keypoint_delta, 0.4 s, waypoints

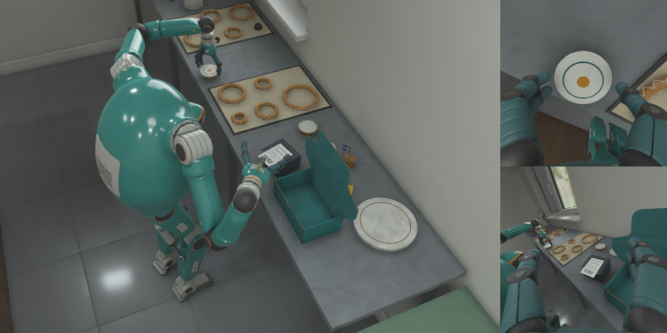R 67 1236 1152, 28 11 95, 94 19 -30, 126, tips 0 -75 146, 12 74 147, -12 74 147. L -171 1505 1940, 0 100 0, 80 0 -60, 97, tips 0 58 145, 12 -56 147, -12 -56 146. Base. Camera 1548, 1 75 66, 100 -1 0

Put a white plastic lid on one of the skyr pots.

L500489500504501498497501503t500500500i500500500m500500500
